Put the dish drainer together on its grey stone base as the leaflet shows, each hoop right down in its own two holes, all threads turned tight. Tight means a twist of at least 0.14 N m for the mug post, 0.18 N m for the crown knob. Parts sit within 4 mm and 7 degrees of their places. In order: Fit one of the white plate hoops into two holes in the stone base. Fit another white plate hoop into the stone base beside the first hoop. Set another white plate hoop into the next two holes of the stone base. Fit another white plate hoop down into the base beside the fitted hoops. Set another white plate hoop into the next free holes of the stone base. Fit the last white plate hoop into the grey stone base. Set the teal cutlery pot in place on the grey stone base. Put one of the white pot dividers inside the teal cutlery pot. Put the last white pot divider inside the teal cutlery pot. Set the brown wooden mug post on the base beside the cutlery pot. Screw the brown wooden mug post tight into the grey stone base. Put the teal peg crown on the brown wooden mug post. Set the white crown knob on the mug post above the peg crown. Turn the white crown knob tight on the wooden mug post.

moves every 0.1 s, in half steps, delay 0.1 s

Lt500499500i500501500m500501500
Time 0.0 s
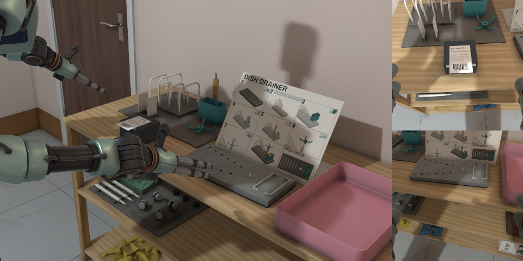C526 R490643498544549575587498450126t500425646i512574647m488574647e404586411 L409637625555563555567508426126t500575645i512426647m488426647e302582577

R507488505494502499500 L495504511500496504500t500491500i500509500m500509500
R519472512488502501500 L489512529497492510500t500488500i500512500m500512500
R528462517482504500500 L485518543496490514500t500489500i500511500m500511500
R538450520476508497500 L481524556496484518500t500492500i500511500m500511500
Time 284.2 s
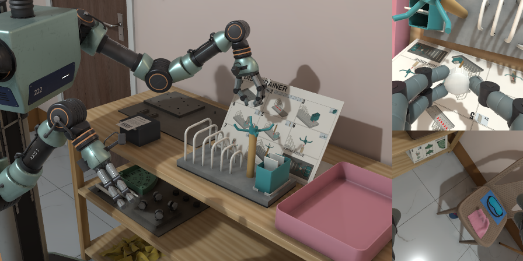C526 R459654478558576470513455412126t500425646i512574647m488574647e371668502 L548645607523595478421531553021t500521645i512483647m488483646e469632635

L496478409522500521500
L481486417522498523500
L471494432520494522500
L473496457514492516500
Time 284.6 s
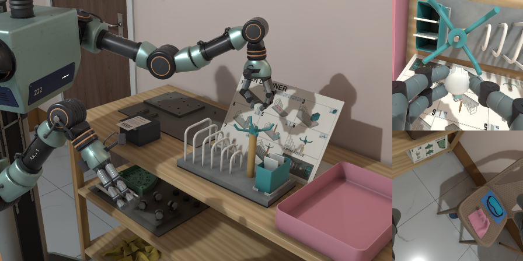C526 R459654478558576470513455412126t500425646i512574647m488574647e371668502 L549640588508599493418510556021t500521645i512483647m488483646e474612615

L484498482507496507500
hold
hold
hold
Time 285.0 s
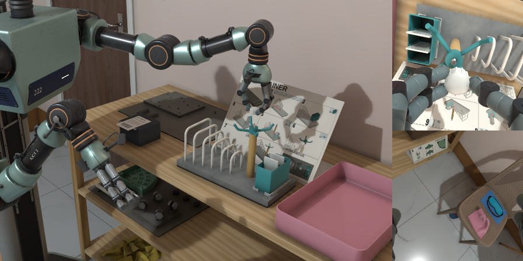C526 R459654478558576470513455412126t500425646i512574647m488574647e371668502 L545640581500600500416500554021t500521645i512483647m488483646e473604609

hold
hold
L495498506
hold
hold
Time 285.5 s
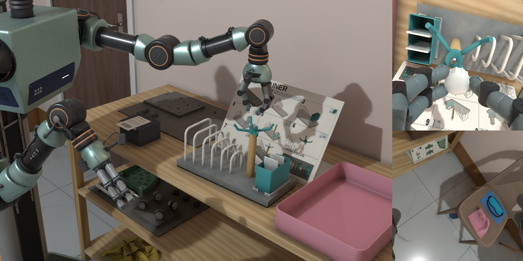C526 R459654478558576470513455412126t500425646i512574647m488574647e371668502 L545640582500600500416500554021t500521645i512483647m488483646e473605609

hold
L497516492
L498532484
L498534486
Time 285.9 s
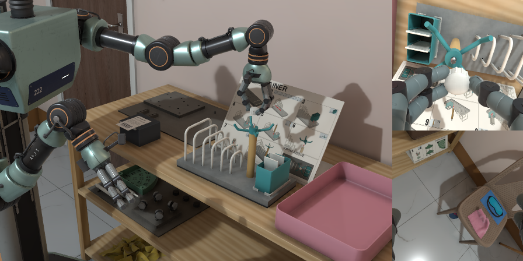C526 R459654478558576470513455412126t500425646i512574647m488574647e371668502 L545642582500600500416500554021t500521645i512483647m488483646e473605609

L497522494
L496510500
hold
hold
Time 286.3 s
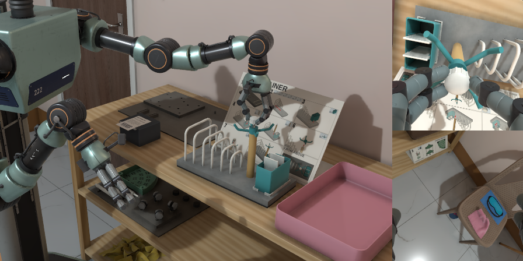C526 R459654478558576470513455412126t500425646i512574647m488574647e371668502 L545647579500600500416500554021t500521645i512483647m488483646e473606608

hold
L498502502
L498506502
L496508502
L496510502
